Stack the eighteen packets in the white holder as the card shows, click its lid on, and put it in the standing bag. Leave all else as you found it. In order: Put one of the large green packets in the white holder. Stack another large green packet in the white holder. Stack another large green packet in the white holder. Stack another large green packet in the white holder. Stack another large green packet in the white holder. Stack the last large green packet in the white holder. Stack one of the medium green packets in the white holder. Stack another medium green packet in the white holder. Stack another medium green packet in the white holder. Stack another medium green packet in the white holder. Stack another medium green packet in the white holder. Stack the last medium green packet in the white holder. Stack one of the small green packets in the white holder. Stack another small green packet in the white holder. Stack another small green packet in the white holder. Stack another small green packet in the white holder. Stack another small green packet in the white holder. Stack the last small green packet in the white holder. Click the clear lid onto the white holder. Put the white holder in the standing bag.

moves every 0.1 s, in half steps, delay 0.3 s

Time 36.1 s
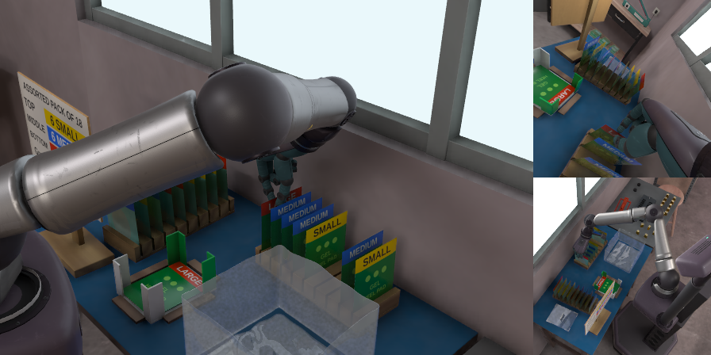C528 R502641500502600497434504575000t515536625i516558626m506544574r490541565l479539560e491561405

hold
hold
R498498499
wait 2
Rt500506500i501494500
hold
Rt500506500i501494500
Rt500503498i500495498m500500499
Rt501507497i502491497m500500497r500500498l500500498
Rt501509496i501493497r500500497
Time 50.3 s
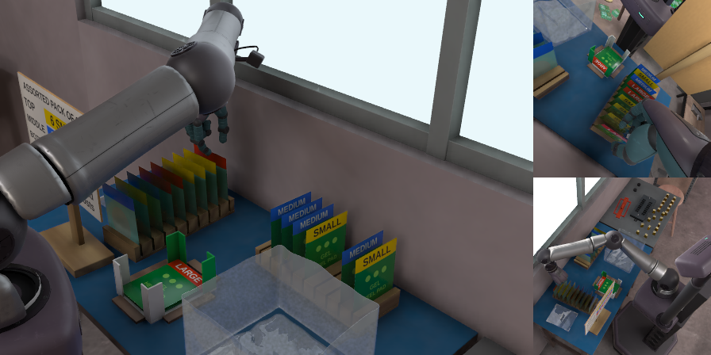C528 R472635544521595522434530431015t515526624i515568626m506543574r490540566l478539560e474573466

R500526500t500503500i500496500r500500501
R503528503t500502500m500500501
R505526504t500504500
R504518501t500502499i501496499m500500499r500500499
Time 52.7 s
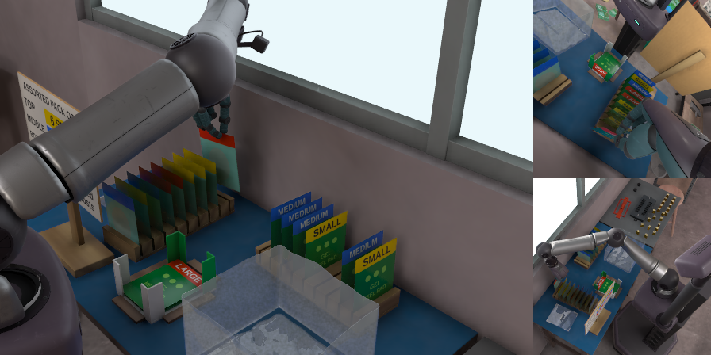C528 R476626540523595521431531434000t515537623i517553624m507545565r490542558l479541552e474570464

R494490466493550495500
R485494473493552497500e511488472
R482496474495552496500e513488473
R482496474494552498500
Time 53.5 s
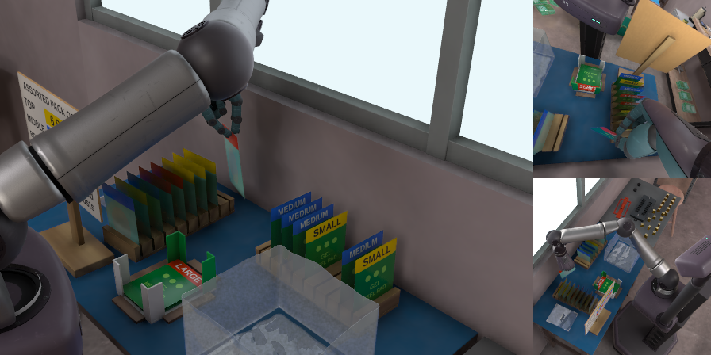C528 R480620526532595499408531476000t515538624i517553624m507545565r490542557l478541552e480562450

R482496474493552495500
R482496474493554497500
R484496475494554498500e501478470
R484496475494552498500e500478468
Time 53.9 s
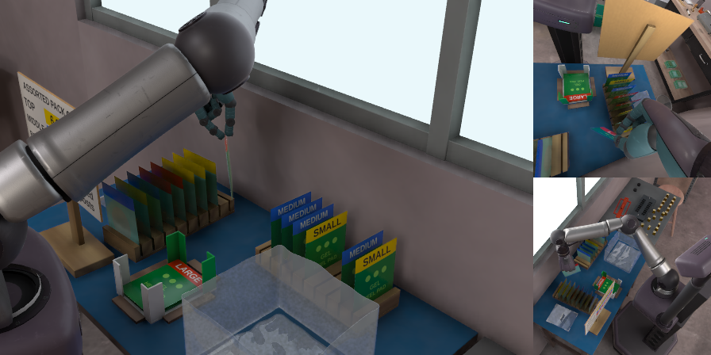C528 R477619522532594487406533502000t515538624i517553624m507545565r490542557l478541552e481558445

R484496475495552496500e498476467
R484496475495552496500
R484498475495552496500
R484498475495552496500
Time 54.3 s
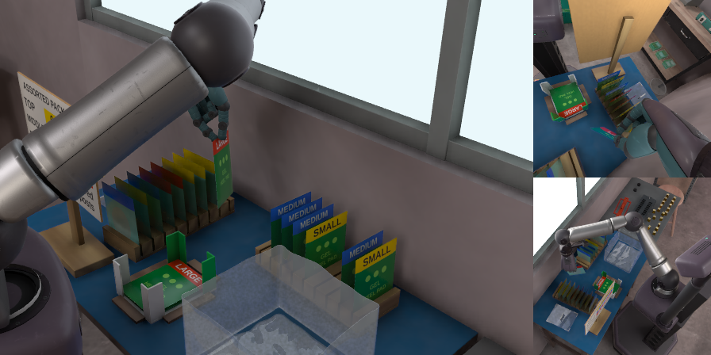C528 R475619518528593475411535528000t515538624i517553624m507545565r490542557l478541552e481554440

R484500475495552496500
R484500475493552495500
R484502475493552497500
R484504475494552498500t502505498i500497499
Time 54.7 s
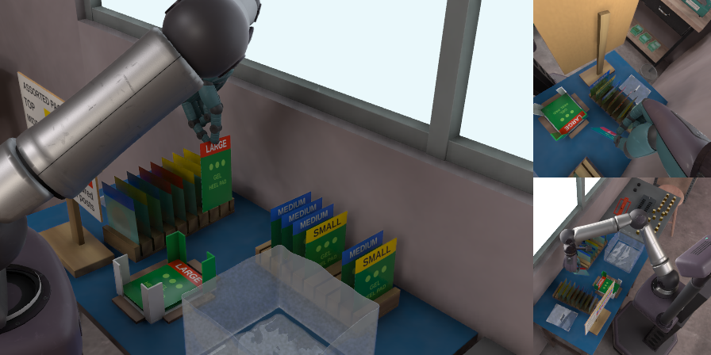C528 R472618514522591465423538551000t515538624i517553624m507545565r490542557l478541552e479549435

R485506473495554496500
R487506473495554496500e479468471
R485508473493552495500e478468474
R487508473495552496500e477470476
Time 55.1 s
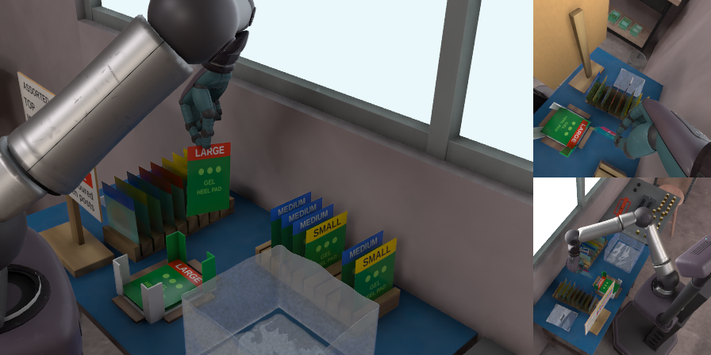C528 R469619510512589456441542569000t516538623i517553624m507545565r490542557l478541552e476543430

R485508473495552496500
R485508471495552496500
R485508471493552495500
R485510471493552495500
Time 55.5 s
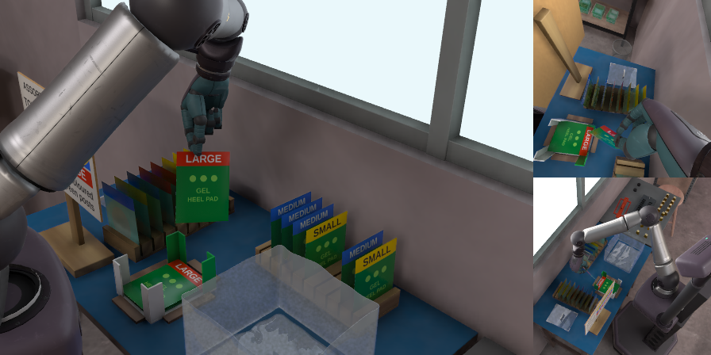C528 R467620506501587452464545581000t516538623i517553624m507545565r490542557l478541552e473538426

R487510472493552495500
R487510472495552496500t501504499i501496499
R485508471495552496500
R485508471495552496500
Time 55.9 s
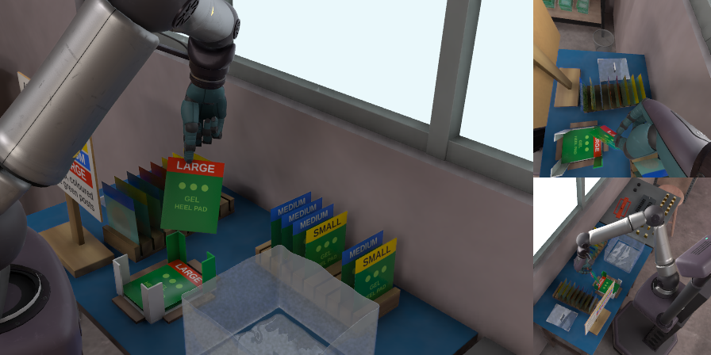C528 R464622502489586450489549587000t516538623i517553624m507545565r490542557l478541552e467532423

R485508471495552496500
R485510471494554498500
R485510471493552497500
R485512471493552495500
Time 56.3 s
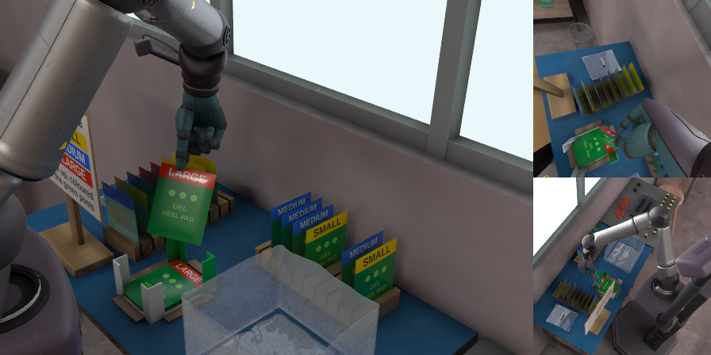C528 R461624498476585453515551584000t516538623i517553625m507545564r490542557l478541552e460527420

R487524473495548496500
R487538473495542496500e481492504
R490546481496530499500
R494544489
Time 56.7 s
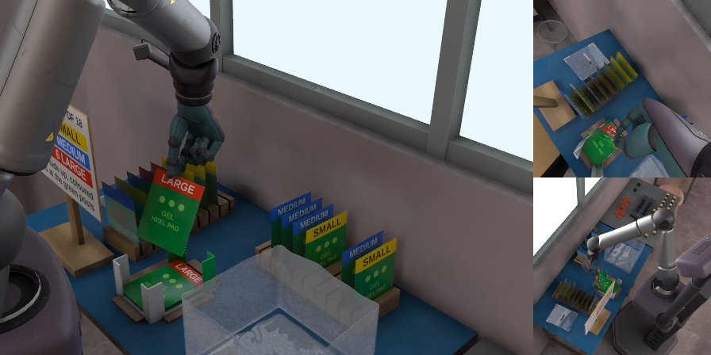C528 R459626494465584458539554574000t516538623i517553625m507545564r490542557l478541552e453522419

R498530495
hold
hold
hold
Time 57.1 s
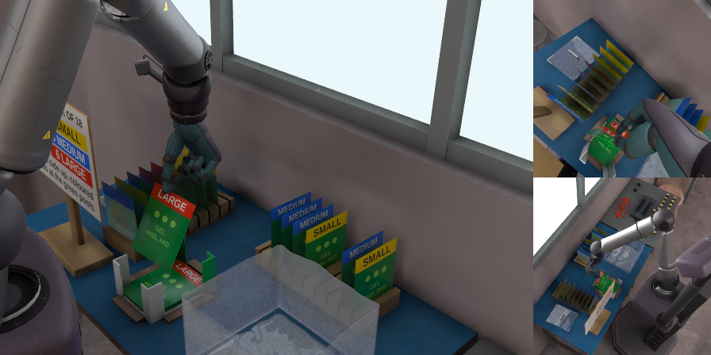C528 R457632492459583463551555566000t516538623i517553625m507545564r490542557l478541552e451522421

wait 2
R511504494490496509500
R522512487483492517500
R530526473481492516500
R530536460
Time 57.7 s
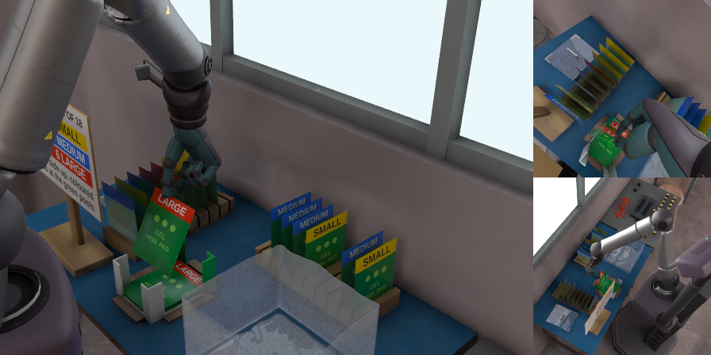C528 R457634492459583463551555566000t516538623i517553625m507545564r490542557l478541552e452522421

R518538458
R505532464
R493522474
R486512480
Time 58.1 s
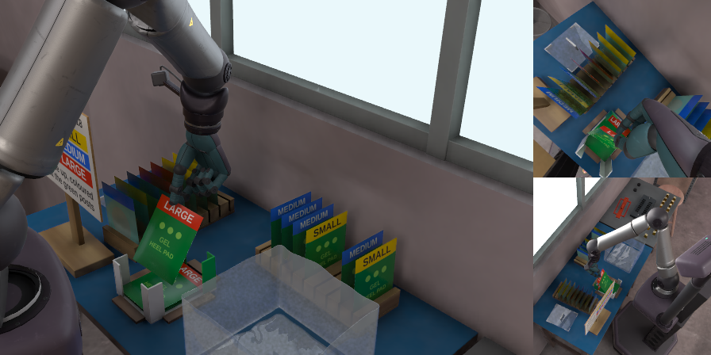C528 R461637489455577454545564563000t516538623i517553625m507545564r490542557l478541552e459527423

R479504483
R475500486
R475500488500504500500
R479502488497508497500
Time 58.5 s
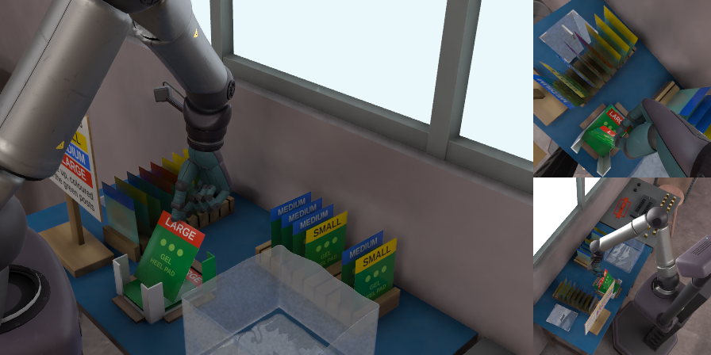C528 R461641484454576453544565562000t516538623i517553625m507545564r490542557l478541552e460527422

R482504485494514493500
R487506482489522489500
R491508484487524489500
R492508486487524489500
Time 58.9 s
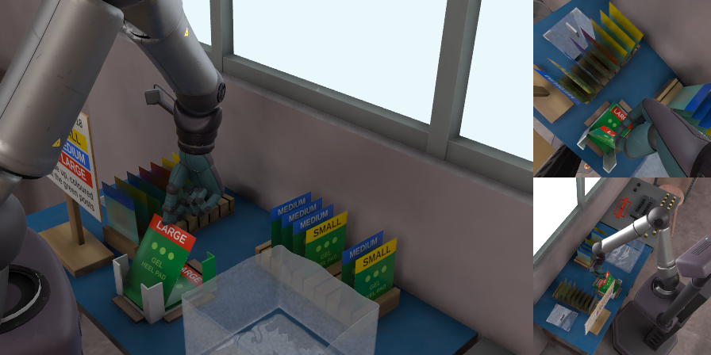C528 R458642482454576454545565561000t516538623i517553625m507545564r490542557l478541552e458525422

hold
hold
hold
hold
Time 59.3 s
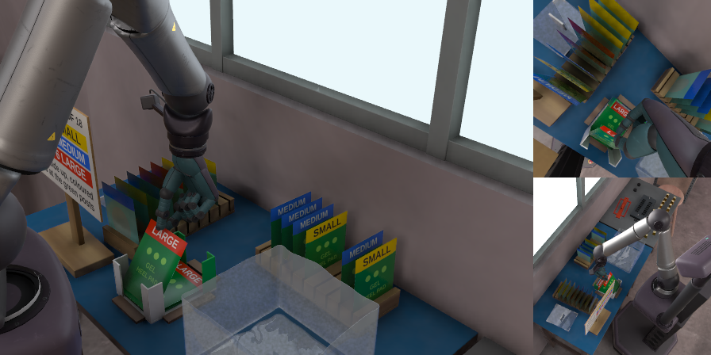C528 R456643480453576455556565551000t516538623i517553625m507545564r490542557l478541552e454524424

hold
R497508497502498494500t500503500
R495516496504496491500t500501500i500499500
R499524502508494484500t500499500i500501500
R506532507510492480500t500497500i499504500
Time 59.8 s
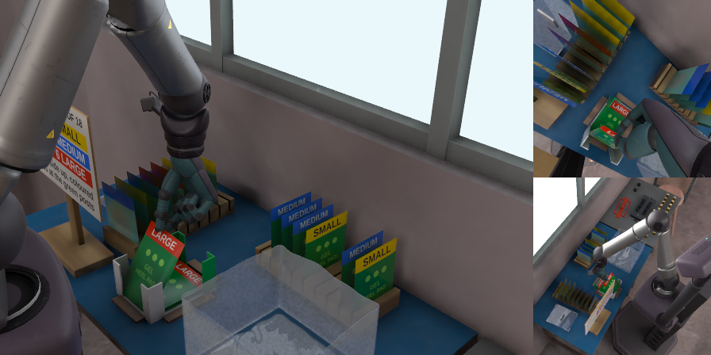C528 R456643480452576455559565548000t516538623i517553625m507545564r490542557l478541552e453523425

R514538514511492476500t500495500i499505500
R517544517512490475500t500489500i499513500m500500502r500499504l500498502
R517550517514490473500t500492500m500497505l501498503
R516554515514490475500t500494501m500498505l500499506e489510551
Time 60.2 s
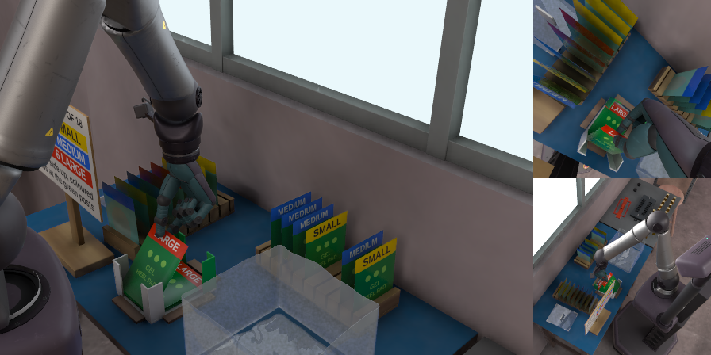C528 R456647480459580456562560551000t516536624i517554625m507545565r490542557l478541552e451523427

R511554511513492477500i499503501m500500503r500500502e485512556
R508552507512494479500m500500502r500500502e481512561
R503548503512496481500m500500502r500500502e472512562
R501540503510496485500m500499503r500500502l501500501e470510557
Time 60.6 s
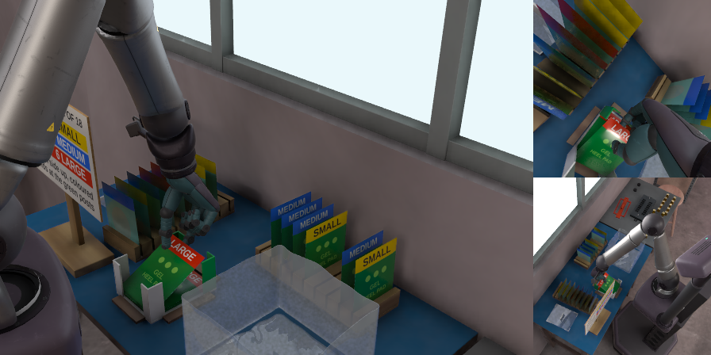C528 R460655483473588460566547558012t515527624i516567625m507542569r490541561l479539556e450524434

R505530504m500500502r500500502e479512543
R508518507m500500502r500500502e491512529
R512510509503500497500m499501501e497508518
R514502509503500497500m499501501r500499501e498504510
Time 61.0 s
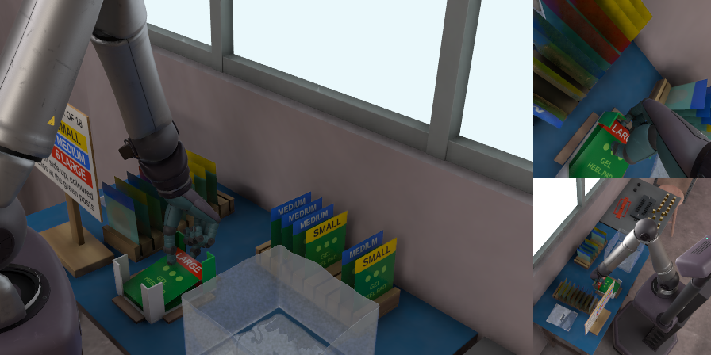C528 R461663485483592465569536563014t515526625i515568626m507542571r490541563l478540559e447526444

R509488505m500501501r500499501e498496495
R505472504503496499500m500501501e499488476
R503452508502486501500e503478452
R505438510501476503500e510476435
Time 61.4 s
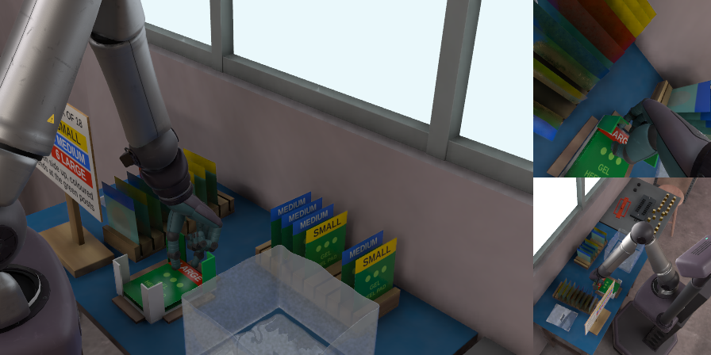C528 R463666486486593467569534564014t515526625i515568626m506543573r490541565l479539559e445527447

R506440517502464505500e522482431
R507448522502454507500e533492436
R506458524503450508500e544502442
R506462524503448508500
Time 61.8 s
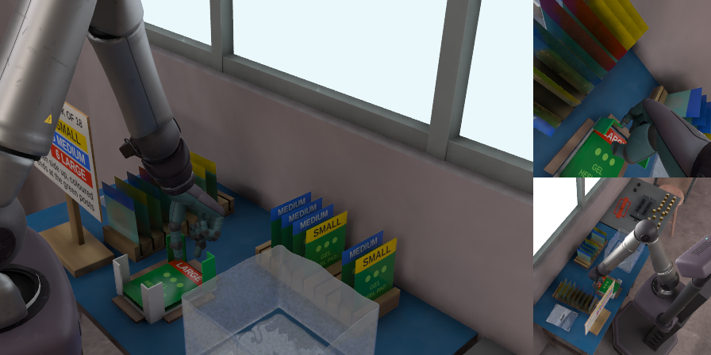C528 R464660488488593467566533568015t515526625i515568626m506544574r490540566l479539559e446525442

R506464524503448508500
R508464523503446508500
R508464523503446510500
R508464523503446510500
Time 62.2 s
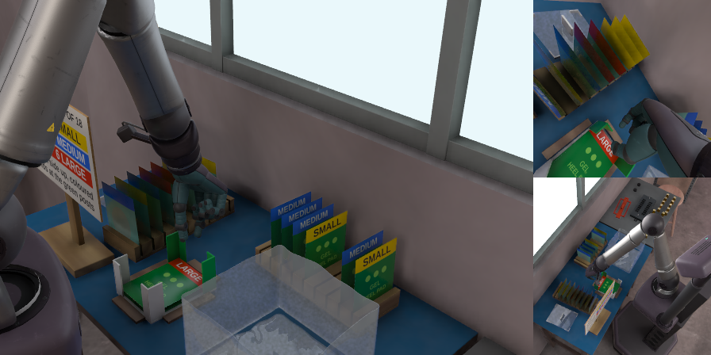C528 R465653492493593465545534582015t515526625i515568626m506544574r490540566l479539559e451524432

R506464524503448510500
R506464524503448508500
R506464524503448508500
R508464524503446508500
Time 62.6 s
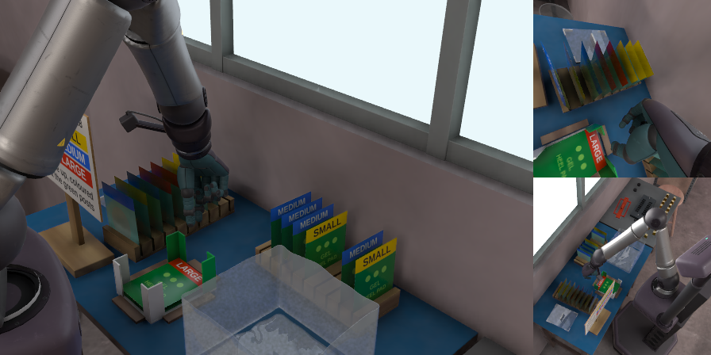C528 R467647496499594465518535592015t515526625i515568626m506544574r490540566l479539559e461528424

R508464523503446508500e564556473
R508464523503448510500
R507464522503448510500
R507466522503448510500
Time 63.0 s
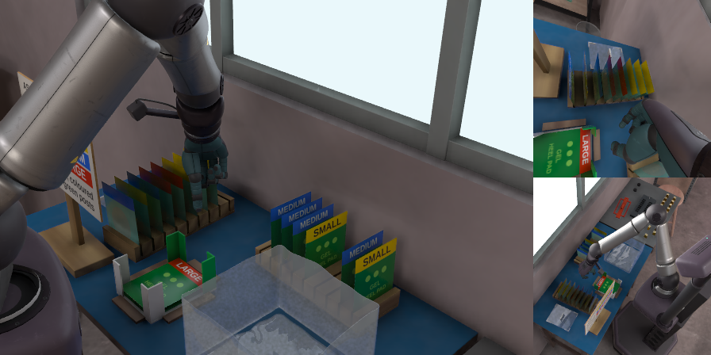C528 R468642500505594467490533594015t515526625i515568626m506544574r490540566l479539559e470534418

R502468522503448508500
R502472522503448508500
R498474521503448508500
R497476520503448510500
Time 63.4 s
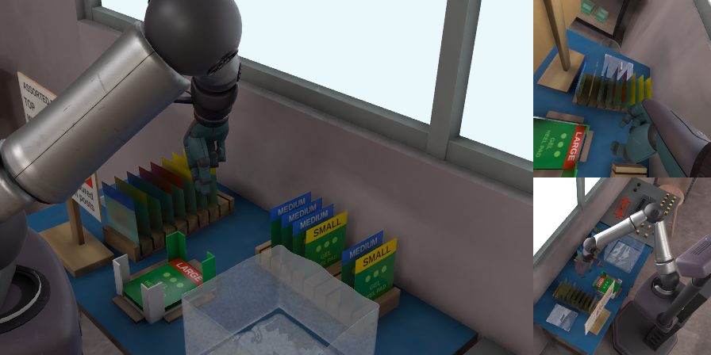C528 R469636504509595470462531587015t515526625i515568626m506544574r490540566l479539559e479543416

R494480517503448510500
R492482516503446508500
R490488515503446508500
R485490516502448507500e520546538
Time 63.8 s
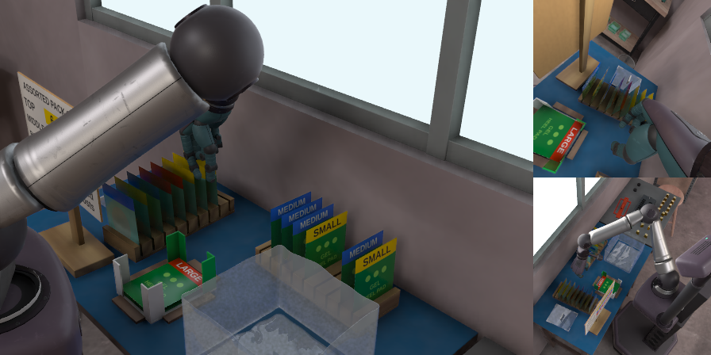C528 R470632508513596475437527573015t515526625i515568626m506544574r490540566l479539559e484550418

R483494515501448509500
R480496514501448509500
R480498514503448508500
R478500513503448508500
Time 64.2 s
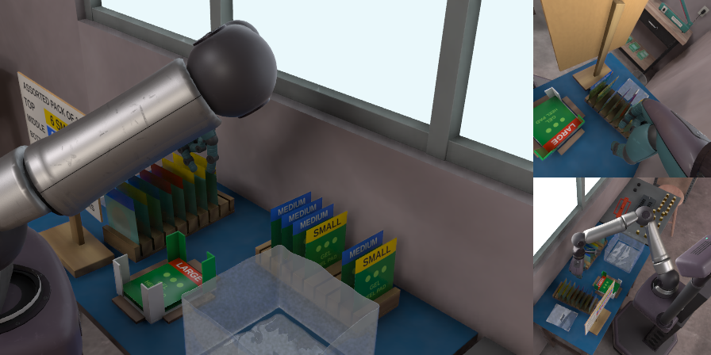C528 R468630511515597481418523552015t515526625i515568626m506544574r490540566l479539559e488557423

R476500512503448508500
R476502512502448507500
R477502510502448507500
R477502510502448507500
